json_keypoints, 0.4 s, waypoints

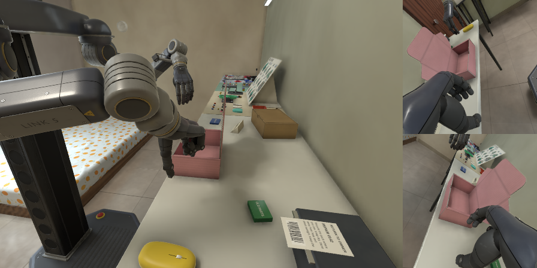R 523 -201 909, 2 14 -99, 28 95 14, 66, tips 15 7 125, 24 87 126, 6 89 126, -10 40 66, -21 39 59. L 397 251 936, 0 0 -100, -41 91 0, 40, tips 15 -19 124, 21 -75 125, 4 -74 125, -12 -75 121, -28 -77 109. Base. Camera 636 -590 1149, -15 91 -39, 99 17 1
{"right": {"points": [520.1, -217.8, 1028.0, 510.9, -242.1, 903.2, 534.8, -160.3, 915.1], "thumb": [14.9, 6.8, 124.8], "index": [23.6, 86.9, 125.7], "middle": [6.2, 88.6, 125.6], "ring": [-9.8, 40.0, 66.2], "little": [-21.5, 38.9, 59.5]}, "left": {"points": [396.6, 251.7, 1056.3, 384.1, 278.8, 936.3, 408.9, 224.1, 936.4], "thumb": [15.3, -19.2, 123.9], "index": [20.8, -74.6, 125.4], "middle": [4.1, -73.9, 125.3], "ring": [-12.3, -75.0, 121.3], "little": [-27.7, -77.1, 109.4]}, "base": [0.0, 0.0, 0.000]}

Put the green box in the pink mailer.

{"right": {"points": [549.3, -247.7, 1037.6, 532.0, -270.3, 914.4, 574.6, -202.9, 922.1], "thumb": [14.9, 10.3, 124.7], "index": [23.6, 85.9, 125.9], "middle": [6.2, 83.7, 125.7], "ring": [-9.8, 41.0, 66.2], "little": [-21.3, 38.9, 59.3]}, "left": {"points": [397.0, 252.1, 1056.3, 384.6, 279.1, 936.2, 409.3, 224.4, 936.4], "thumb": [15.5, -19.8, 123.9], "index": [20.7, -75.2, 125.3], "middle": [4.0, -74.0, 125.2], "ring": [-12.3, -75.7, 121.2], "little": [-27.8, -77.1, 109.3]}}
